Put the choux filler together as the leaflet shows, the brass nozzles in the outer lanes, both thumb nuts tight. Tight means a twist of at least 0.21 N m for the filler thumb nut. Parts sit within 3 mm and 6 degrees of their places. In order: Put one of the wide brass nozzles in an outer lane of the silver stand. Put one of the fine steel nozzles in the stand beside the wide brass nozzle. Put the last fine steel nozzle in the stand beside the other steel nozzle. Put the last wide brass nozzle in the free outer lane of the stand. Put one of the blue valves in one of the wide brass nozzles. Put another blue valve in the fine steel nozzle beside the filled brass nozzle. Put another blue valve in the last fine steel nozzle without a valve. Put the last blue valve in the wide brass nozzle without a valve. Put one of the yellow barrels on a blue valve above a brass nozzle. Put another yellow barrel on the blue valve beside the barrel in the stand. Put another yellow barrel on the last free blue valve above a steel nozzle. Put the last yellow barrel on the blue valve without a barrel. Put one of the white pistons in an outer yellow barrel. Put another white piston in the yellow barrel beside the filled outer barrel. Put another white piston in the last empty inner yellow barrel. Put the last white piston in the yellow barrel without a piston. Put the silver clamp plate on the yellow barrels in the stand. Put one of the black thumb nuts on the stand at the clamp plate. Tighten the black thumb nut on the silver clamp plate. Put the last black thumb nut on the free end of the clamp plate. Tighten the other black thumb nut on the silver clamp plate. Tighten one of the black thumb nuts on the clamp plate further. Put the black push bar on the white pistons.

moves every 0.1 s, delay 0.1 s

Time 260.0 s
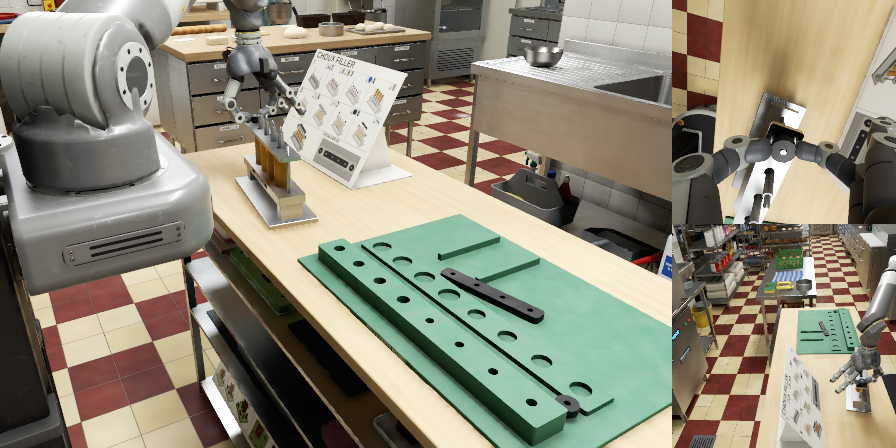C526 R451593586502600501581498558024t500475657i530610669m500521659r470616664e451497490

R500498499500549499500m500483493r500492505
R500499498500549499500t500510496m500485493r500492505
R500499498501550500500t500508496i500502498m500486493r500493504
R500499498501546500500t500507497m500487494r500493504
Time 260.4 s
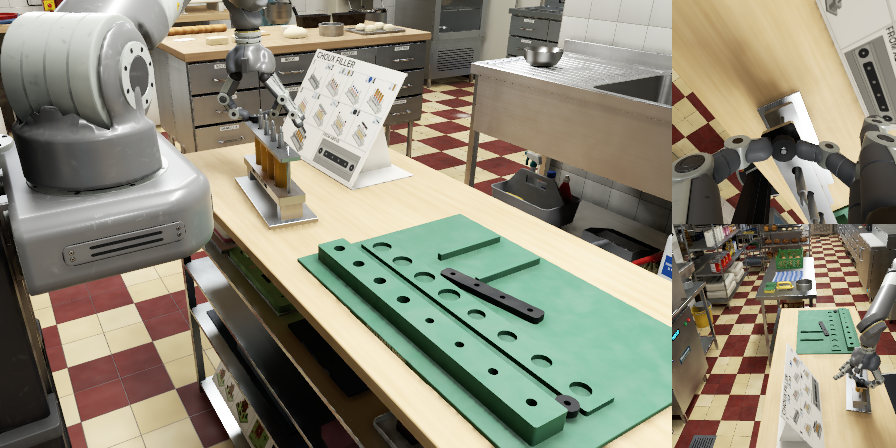C526 R451593586503600499599497485024t500475657i530604673m500522660r470606671e447498491

R499499498500527500500m500488495r500494503
R499499499500508500500t500507497m500489495r500495503
Rt500506497r500496502
Rr500496502
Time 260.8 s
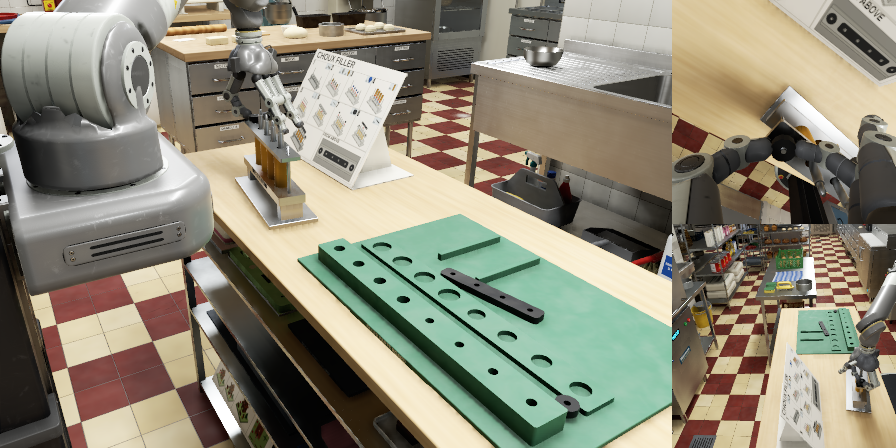C526 R451593586502600499587497452024t500475658i530602674m500522660r470600674e445498491

Rt500504498i500504497m500493497r500499500
Rt500501499i500501499m500498499r500501499
R499499499500495500500t500499500i500501500m500501500r500503499
R499500499500476500500t500498500m500502500
R499500499500456500500t500497500m500503500
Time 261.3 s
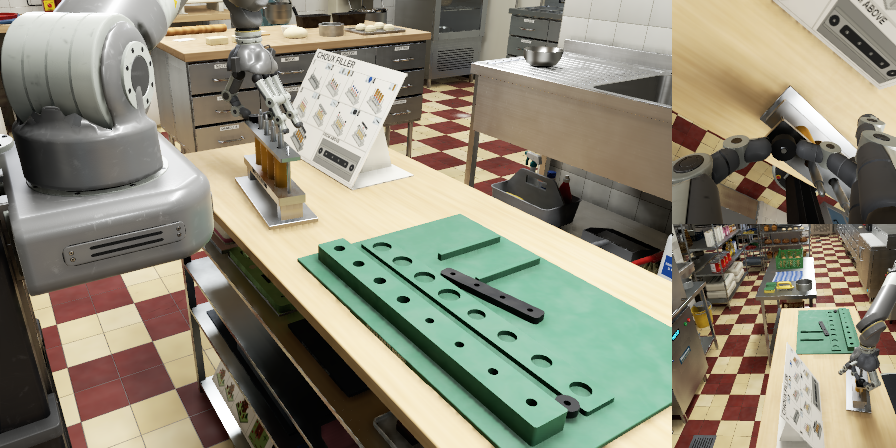C526 R451593586503600499591497459027t500474658i530600675m500524660r470600674e445498491

R500500500500449500500t500497500e511497498
R500499501500450500500i500505497m500502499r500504498
R500500500500450500500
R500500500500450500500i500512492m500501500r500511493
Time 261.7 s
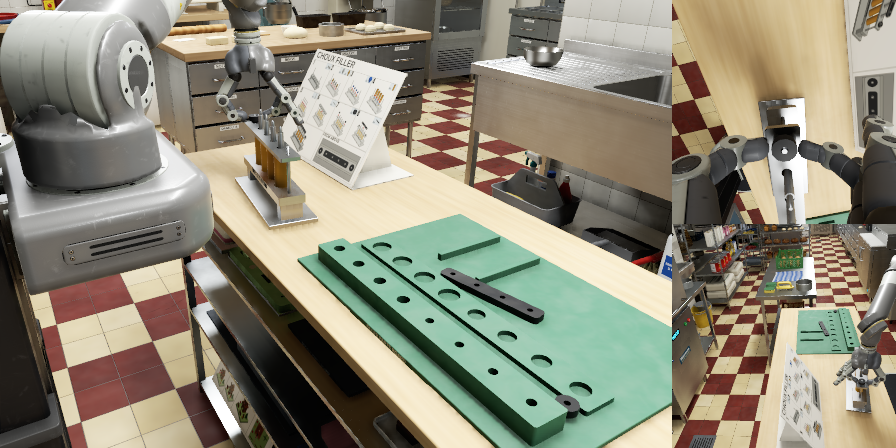C526 R451593586503600501594497535032t500471657i530604673m500526660r470602674e449497490

R500499500500451500500r500511492
R501500500499452500500i500514489r500511492
R501500500499455500500i500510492r500513490
R500500500500472500500i500509492r500511491
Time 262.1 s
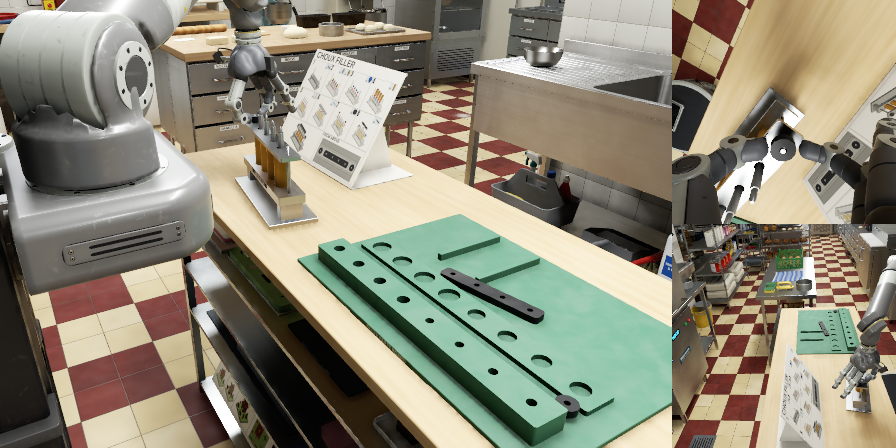C526 R451593586501600502544497590033t500470657i530616665m500527660r470614665e452497489

R500500499500490500500i500508493r500508493
Ri500505496r500504496
Ri500505496
Rt500503500m500497500
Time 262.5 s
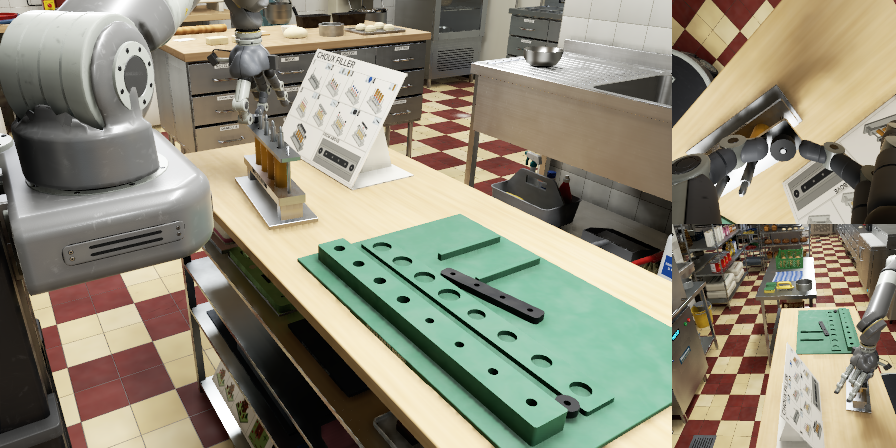C526 R451593586501600502527497596034t500470657i530622659m500527660r470623657e453497489

R500500500500501501500t500505500m500495500r500501500
R501500500500502501500m500495500
Rt500499500m500499500
R501500500500503500500t500502499i500500499m500495498r500498502
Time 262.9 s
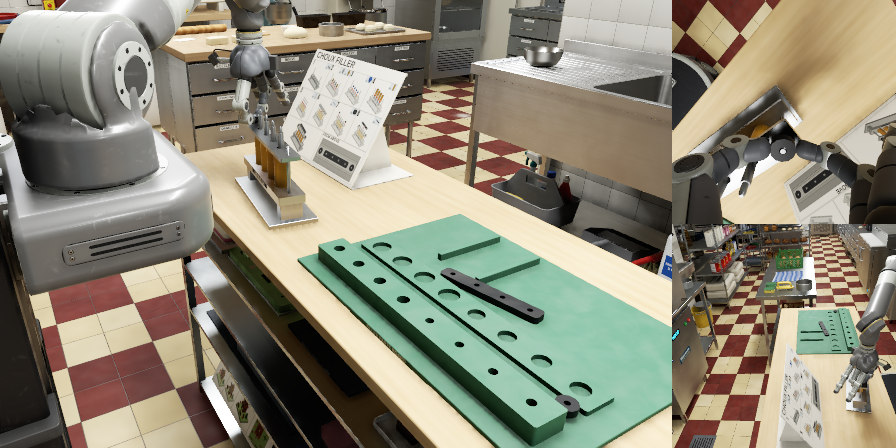C526 R451593586500600502529498596027t500473658i530623659m500523660r470625656e453497489

R500500500500520500500t500508496i500497502m500486493r500495504
R500500499500539500500t500514493i500494505m500478488r500492507
R500499499500547500500i500494505m500481490r500492507
R500499499500549500500t500513495i500495504m500481491r500492506e495501501
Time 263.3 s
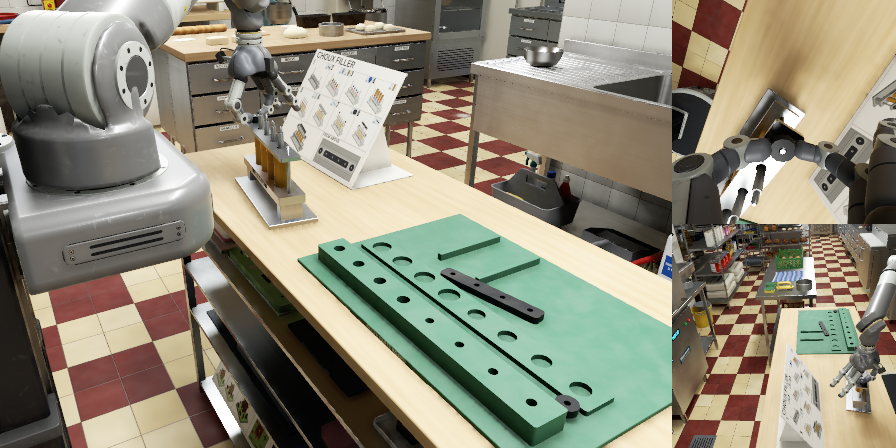C526 R451593586501600502565498576023t500475657i530615665m500521659r470620662e452497490

R500499499500549500500t500511496i500495503m500483492r500492506
R500499499500549500500t500510496i500496503m500485493r500492505
R500499499500550500500t500508497i500497502m500486494r500492505
R500499499500550500500t500507497i500495503m500488495r500493504
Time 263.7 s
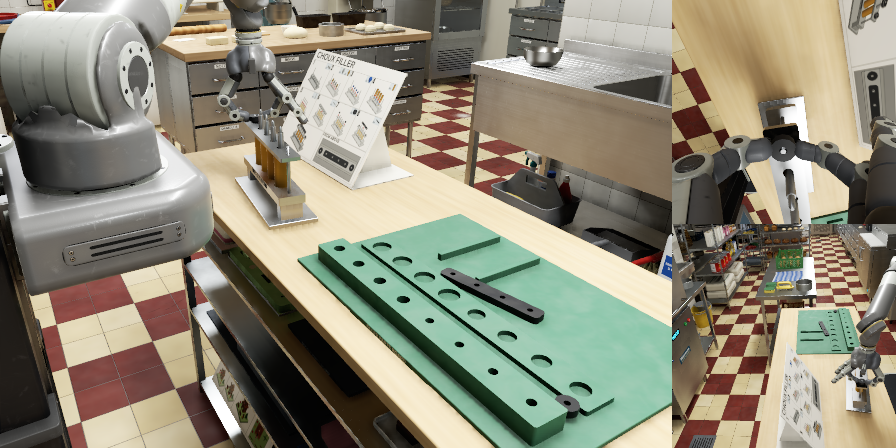C526 R451593586502600500600498509023t500475657i530610669m500521659r470609669e449497490

R500499499500549500500t500506497i500498501m500489495r500492504
R500499499500533500500t500506498i500498501m500490496r500493504
R500500499500512500500t500505498i500497502m500491496r500493503
Ri500496502r500494503
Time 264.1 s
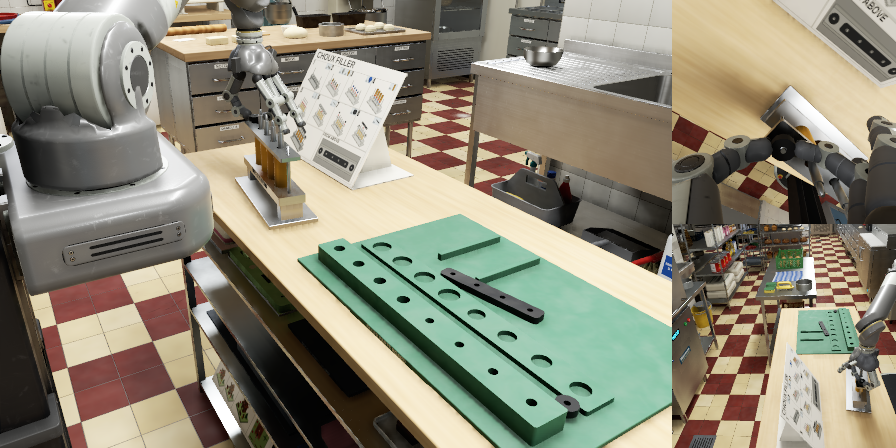C526 R451593586501600499588498452023t500475658i530606671m500521660r470601674e446498491

Rt500504498m500494497
Rt500502499i500499500m500496499r500497501
R499500499500500500500t500501500i500501499m500498500r500500499
Rt500499500i500502499m500499500r500502499
R499500500500483500500t500498500m500501500
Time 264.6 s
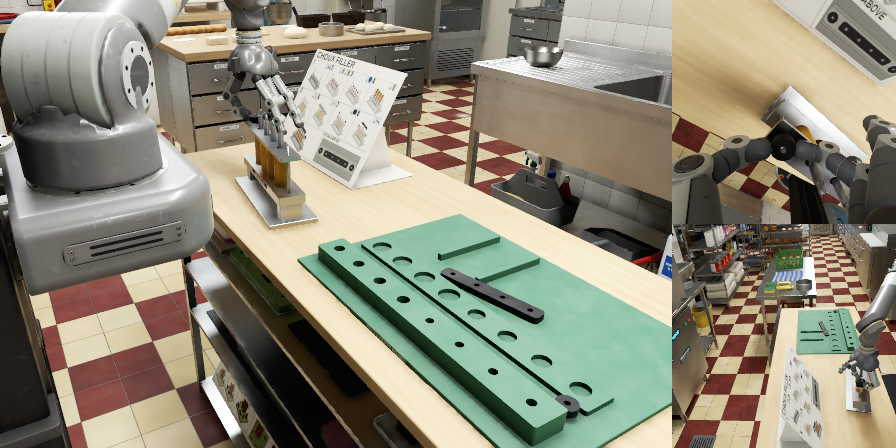C526 R451593586502600499588498452025t500474658i530603673m500522660r470595676e446498491

R500500500500461500500t500497500m500503500
R500500500501450500500t500496500m500503499
R500500501501449500500
R500499501500450500500t500499500i500501499m500502499r500502499
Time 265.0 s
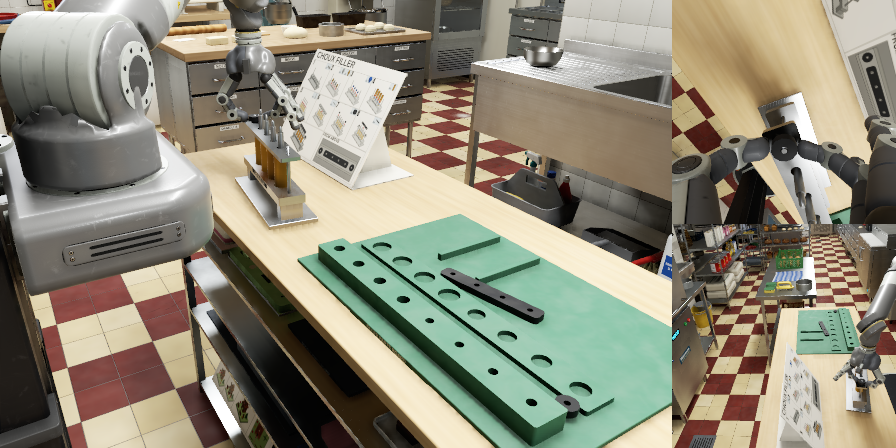C526 R451593586502600501600498509031t500471658i530605672m500525660r470598675e447497490

R501499500500451500500i500510493m500501500r500514492
R501499500500451500500i500514490r500518489e512500498
R500499500500451500500i500515490r500518488
R500500500500452500500i500511492r500513490
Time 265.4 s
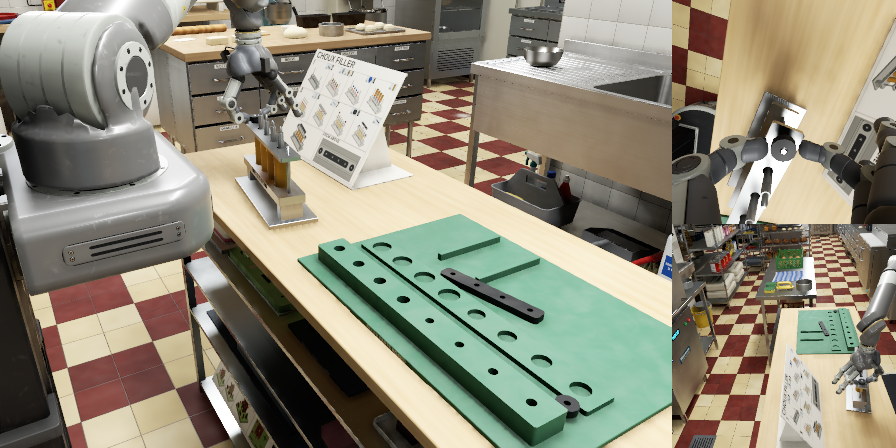C526 R451593586501600502564498577033t500470658i530615665m500527660r470612667e451497490

R500501500500466500500i500507494r500510493
R500500500500486500500
Ri500501499r500504497
Ri500503497
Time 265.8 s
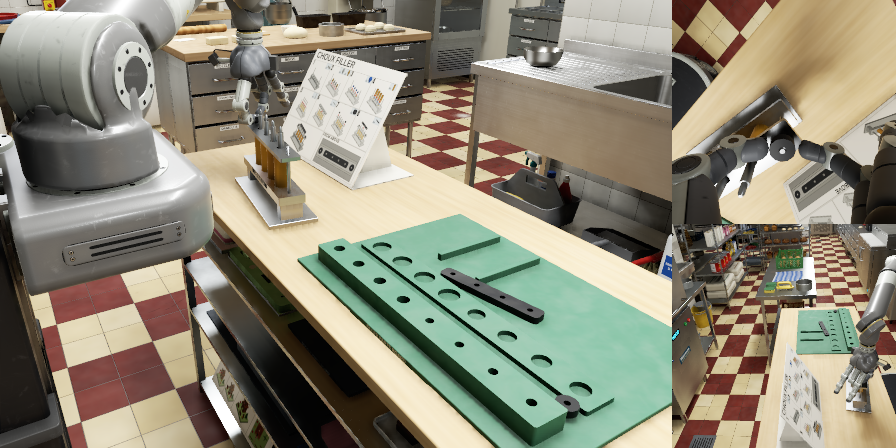C526 R451593586500600502528497596033t500471658i530620661m500527660r470624658e454497489

Rt500501500
R500500499t500505500i500504496m500495500
hold
hold
Rt500500499i500504496m500498499
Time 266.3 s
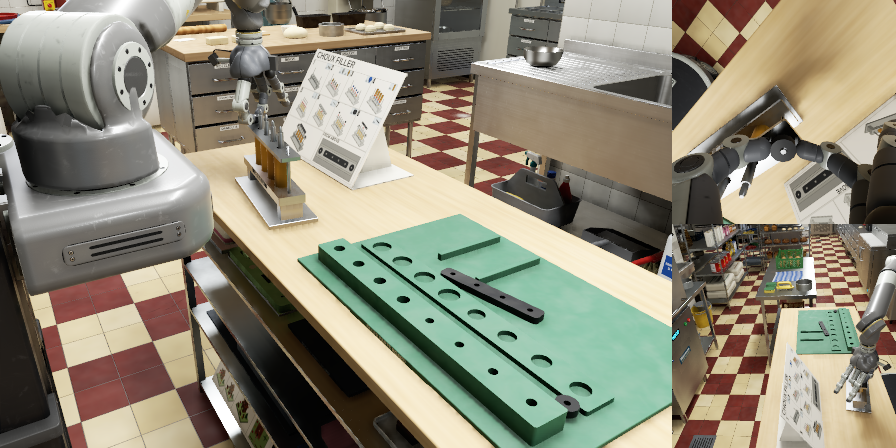C526 R451593586500600502529498596026t500474658i530620661m500523660r470625657e454497489

R501500500500513500500t500505497i500502499m500490495r500496503
R501500500500534500500t500511494i500498502m500482490r500493506
R500499499500546500500t500512494i500494505m500480489r500493506
R500499499500549500500t500513495i500492506m500481491r500492506
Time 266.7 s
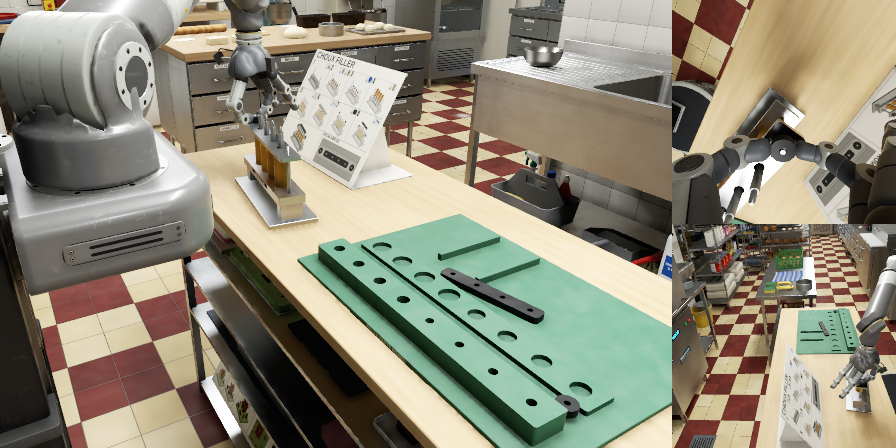C526 R451593586501600502560498580023t500475657i530620661m500521658r470620661e453497489

R500498499500550500500t500511496i500491506m500482492r500492506
R500498499500550500500t500510496i500494505m500484493r500492506
R500499499500549500500t500509496i500492505m500485493r500492505
R500499499500549500500t500508497i500492505m500487494r500492505e494502501
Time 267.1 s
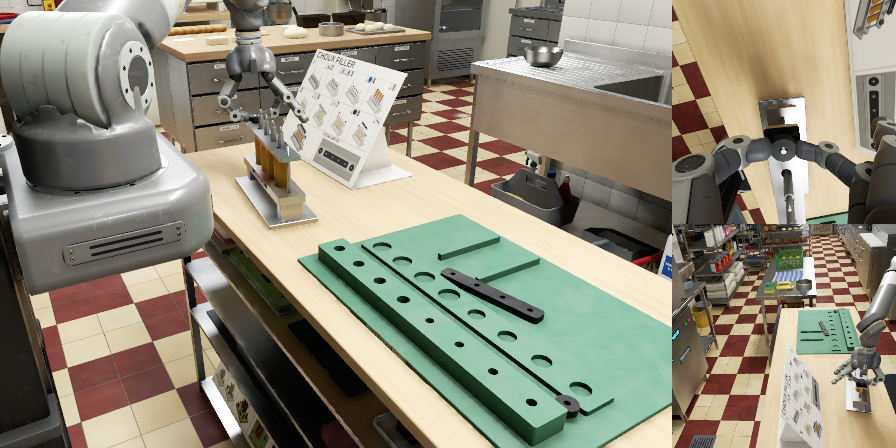C526 R451593586502600500599498515023t500475657i530610668m500521659r470611668e448497490

R500499499500550499500t500507497m500488495r500492505
R500499499500539499500t500506497i500495503m500489495r500492504
R500499499501518500500i500496502m500490495
Rt500505498m500491496r500496502
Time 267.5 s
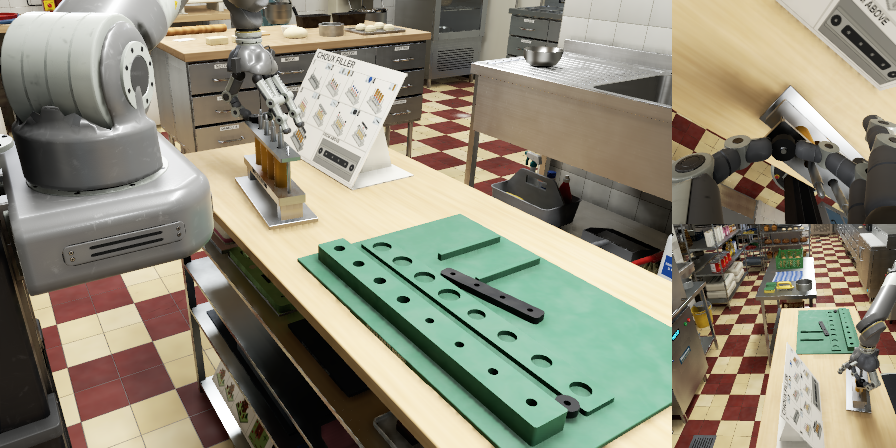C526 R451593586502600499588497453023t500475657i530602673m500522660r470601674e445499491

R500499499500500500500i500498501r500495502
Ri500498501
Ri500498501
Rt500503499i500499500m500495498r500501500
Rt500500499i500501499m500499500r500503499
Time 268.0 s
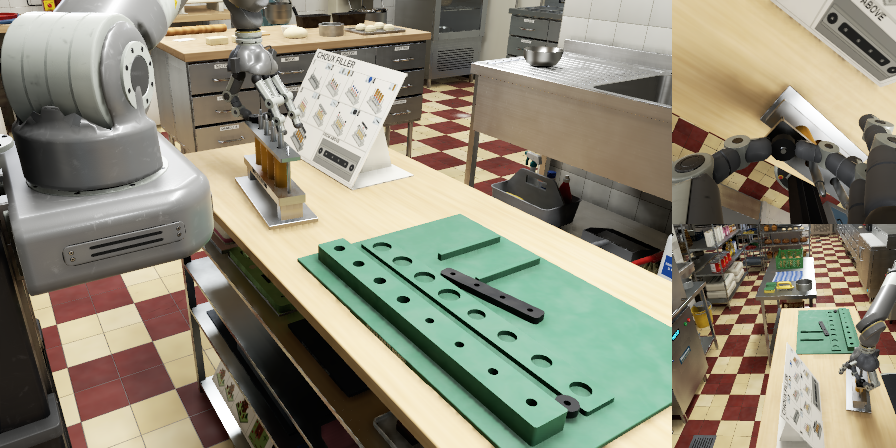C526 R451593586502600499588498452024t500475658i530599675m500522660r470595676e445498491

R499500499500489500500t500498500m500501500
R499500499500467500500t500497500m500503500
R500500500500453500500t500496500m500503500
R501500501500450500500
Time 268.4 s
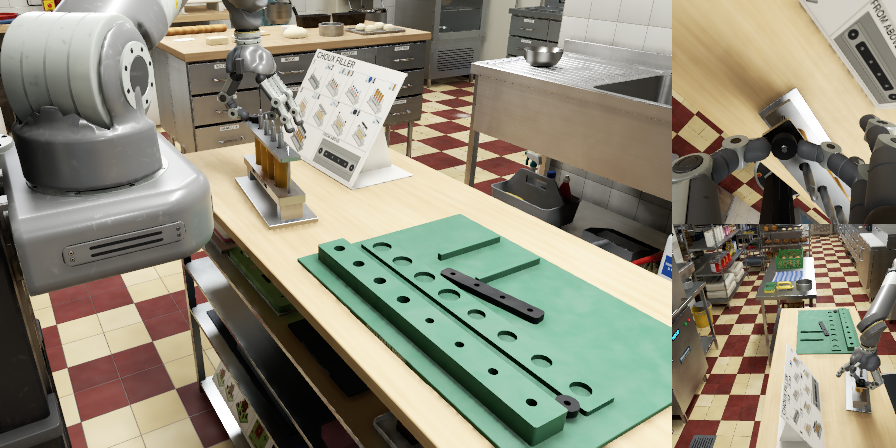C526 R451593585502600500599498484029t500473658i530600674m500525660r470598675e446497491

R500500501500450500500t500498500m500501499e511499498
R500499500500450500500i500509495m500501499r500510494
R501499500500450500500i500514492m500501500r500516490
R500500500500451500500i500515491r500516490
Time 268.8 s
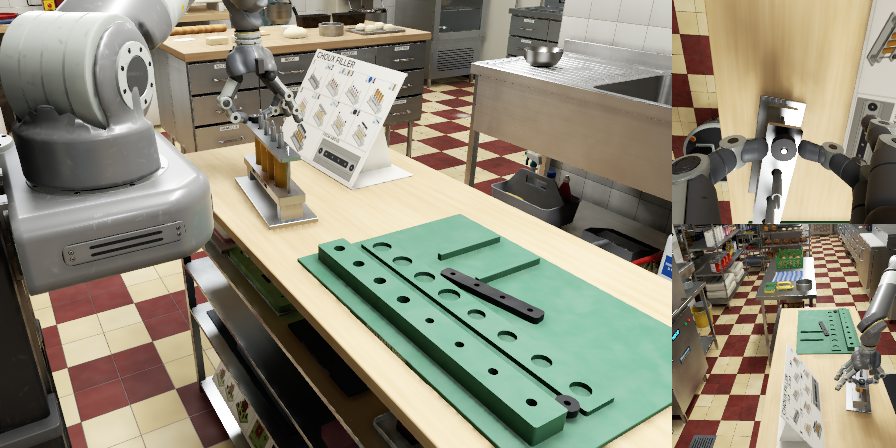C526 R451593586502600502581497559033t500470658i530604672m500526660r470602673e450497490

R500500500500452500500i500514490r500514491
R500500500500461500500t500501500i500510492r500510492
R501500500500480500500i500508493r500508493
Rr500506495
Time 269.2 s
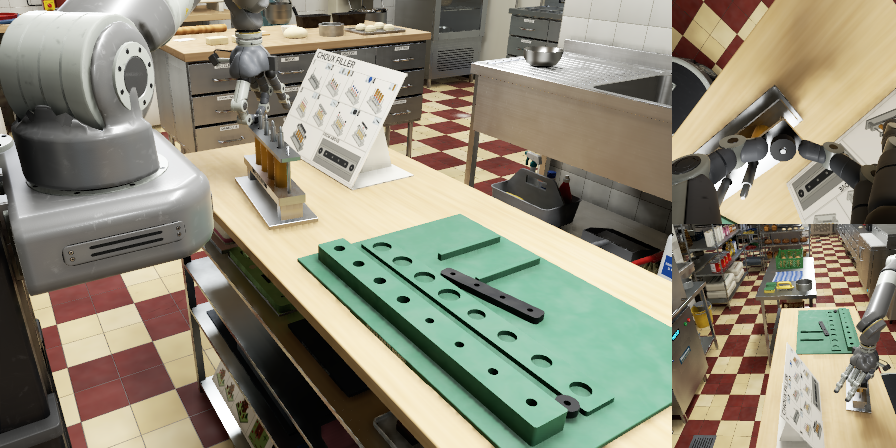C526 R451593586501600503529497596033t500470658i530620661m500527660r470619662e454497489

R500499500500500500500i500503497
hold
Rt500505500m500495500
hold
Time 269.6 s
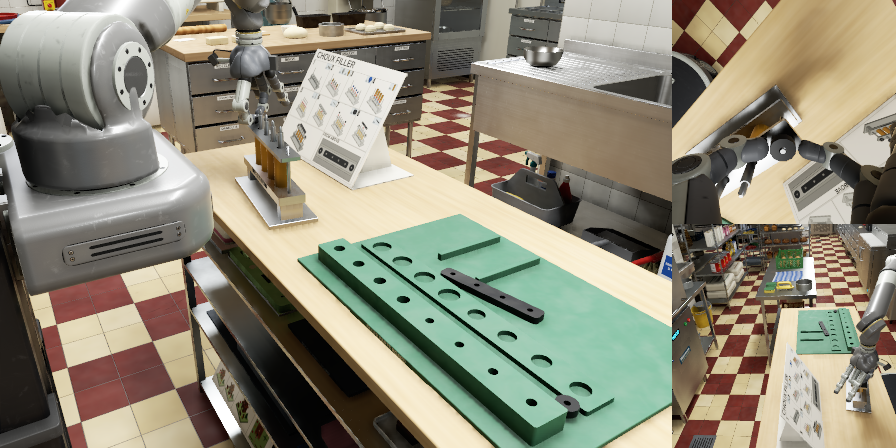C526 R451593586501600503528497596032t500471658i530624657m500526660r470625657e454497489

Rm500495500
Rt500501499i500499501m500497498
R500500500499509500500t500506496i500495504m500488493r500496503
R500500500499528500500t500512494i500493506m500481489r500492506
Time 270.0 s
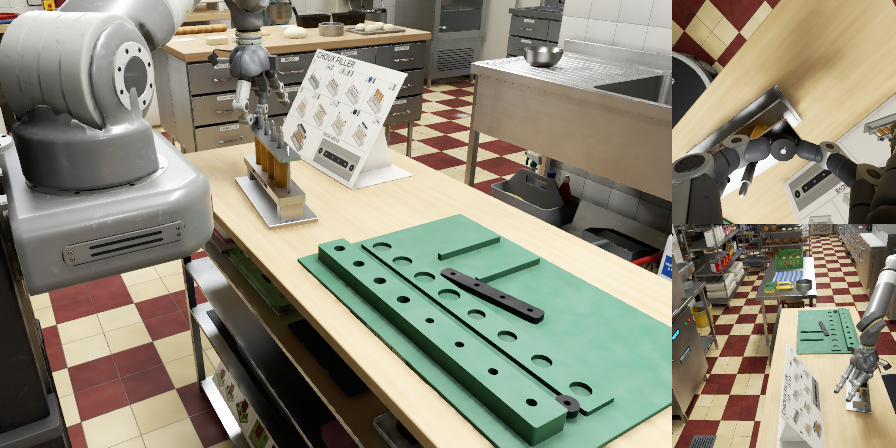C526 R451593586501600503530497595026t500473658i530624657m500523660r470624657e454497489

R500499499500543500500i500492506r500493506
R500498499501549500500t500512495i500492506m500482492r500492506
R500499499500550500500i500492506m500483492r500492506
R500499499500550500500t500510496i500492505m500484493r500492506e495502501
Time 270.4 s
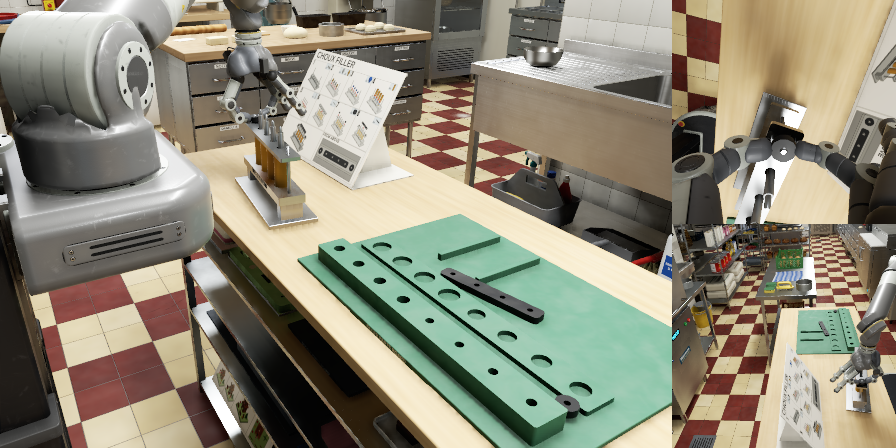C526 R451593586502600501582498557023t500475657i530615665m500522659r470615665e450497490

R500499499500549499500t500509496i500492505m500485493r500492505
R500499499500549500500t500508497i500492505m500486494r500492505
R500499499500550500500i500492505m500487494r500493504
R500499498500544500500t500507497i500492504m500488495r500493504
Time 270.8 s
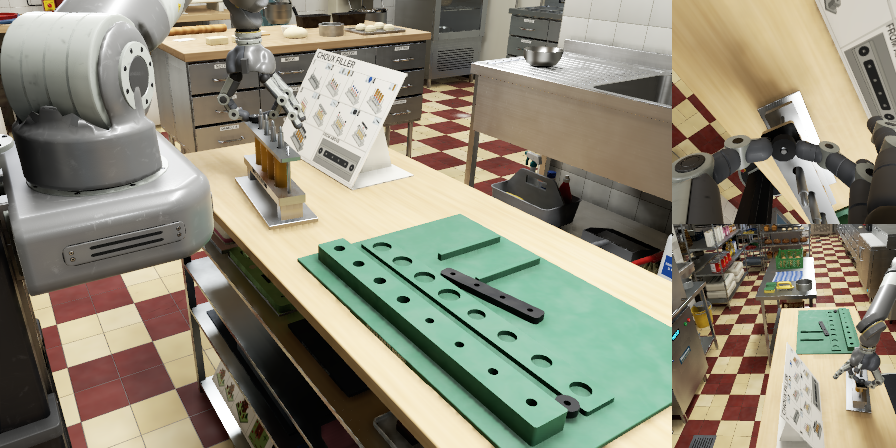C526 R451593586502600499598498483024t500475657i530605671m500522660r470605671e447498491

R500499499500524499500t500506497i500491504m500489495r500494503
R500499499500507499500i500493503r500495502
Rm500490495r500496502
Rr500496502
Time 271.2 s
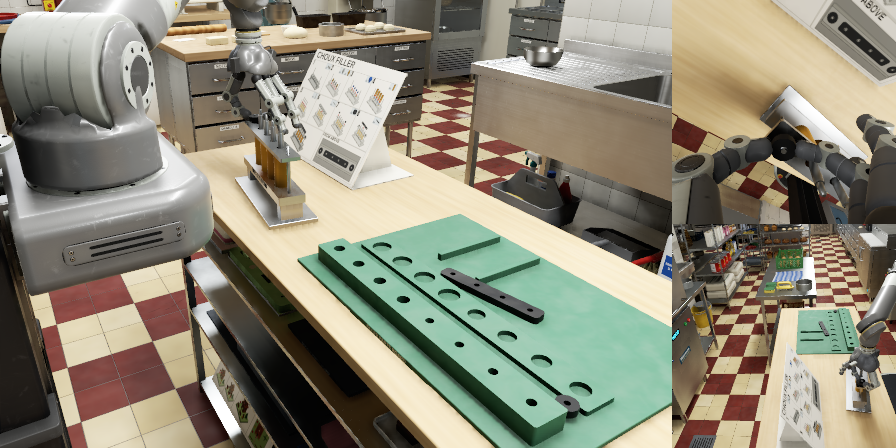C526 R451593586502600498588497452024t500475658i530595676m500522660r470598675e445499491

Rt500504498m500493497r500498501
R500499499501500500500t500501500i500501500m500498500r500501499
R500499499501494500500t500499500m500501500
R499500499500473500500t500498500m500502500
R499500500500455500500t500496500m500503500
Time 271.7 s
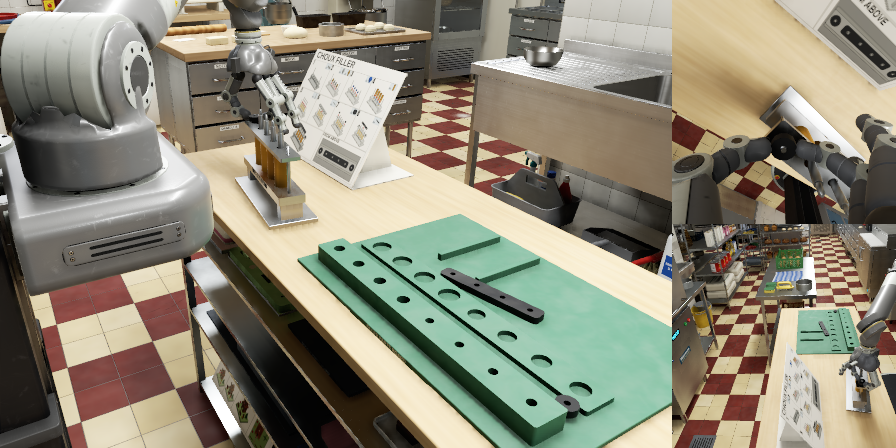C526 R451593586503600499592497461026t500474658i530596676m500523660r470597675e446498491

R500500500500450500500
R501499500500450500500t500498500i500502499m500502499r500502499
R500499500499450500500
R500500500499450500500i500510494r500510495
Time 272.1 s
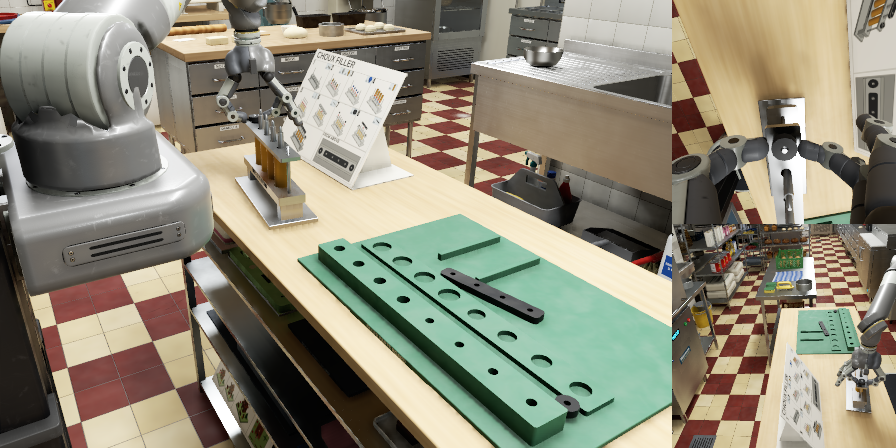C526 R451593586503600501593497537032t500471658i530597675m500526660r470599674e448497490

R500501500500451501500i500517490r500515491
R500500500500452501500i500520488r500516490e512501498
R501499500500456500500i500517489r500515489
R500500500500473500500i500511492r500512491
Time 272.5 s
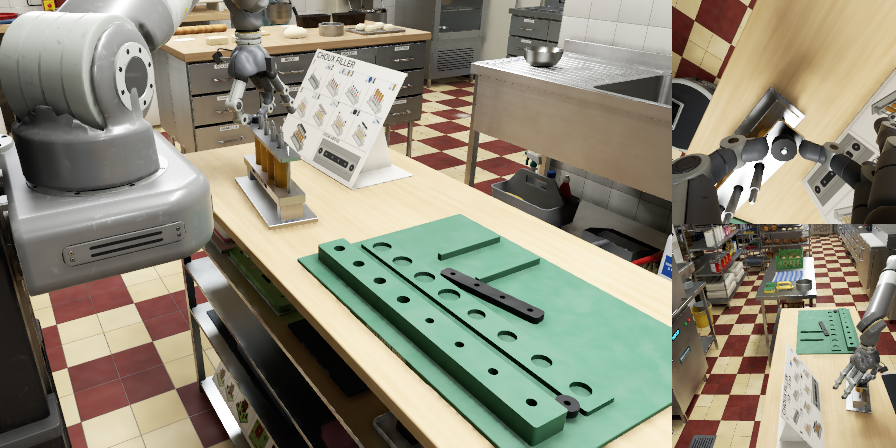C526 R450593586501600502542498591033t500471658i530615665m500527660r470614665e453497489

Ri500506495
Ri500503497r500504496
Ri500502498
Rt500504500m500496500r500501499
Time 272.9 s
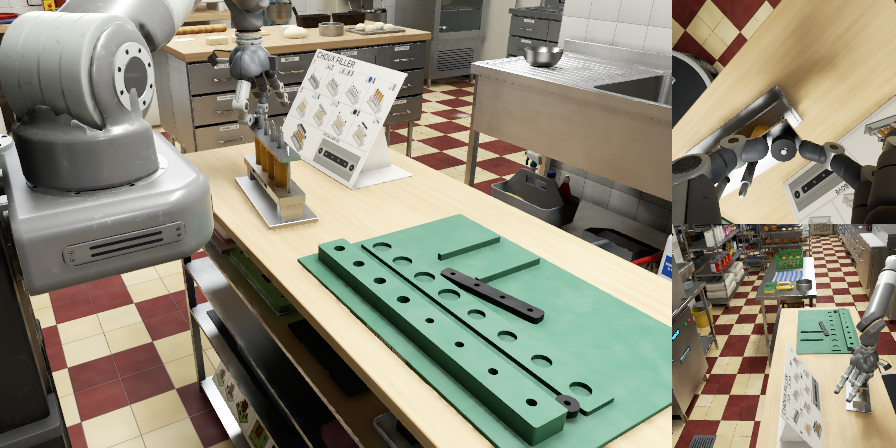C526 R451593586501600502528497596033t500471658i530623659m500527660r470623658e454497489

R500499500t500505500
R501499500500501500500m500496500
Rt500499500m500500501
R501500500500504500500t500504497i500501499m500491496r500497503
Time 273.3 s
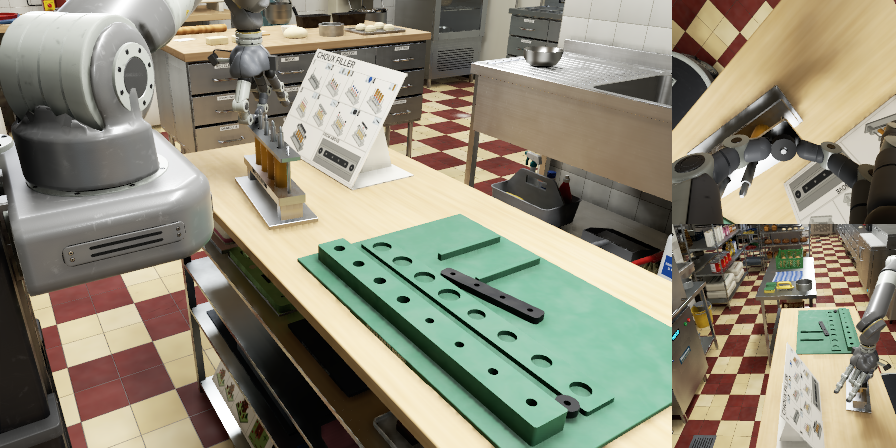C526 R451593586501600502529498596027t500474658i530622660m500524660r470625657e454497489

R501500500500522500500t500510495i500497502m500482491r500493506
R500500500500541500500t500514492i500494505m500478487r500493506
R500499500500548500500t500513494i500492506m500481490r500492506
R500499499500549500500t500513495i500494504m500481491r500492506
